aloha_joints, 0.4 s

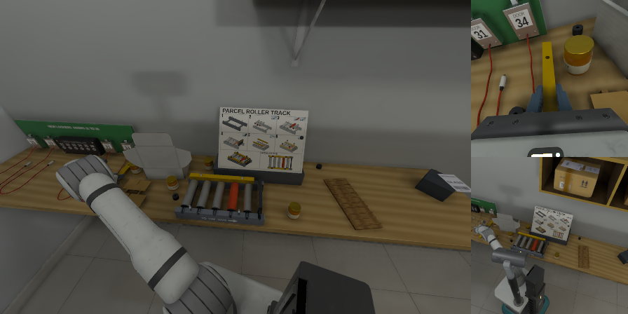R joints 17 63 67 -76 42 -58, 770 -362 23, 25 -75 -61, -97 -21 -14, 23. Torso joints 515. Base. Head -70 39. Camera -47 69 698, 26 -73 -63, -94 -34 0
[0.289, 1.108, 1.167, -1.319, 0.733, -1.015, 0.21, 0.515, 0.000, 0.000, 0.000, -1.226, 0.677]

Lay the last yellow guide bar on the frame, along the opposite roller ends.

[0.282, 1.040, 1.148, -1.229, 0.791, -1.124, 0.00, 0.515, 0.000, 0.000, 0.000, -1.224, 0.677]
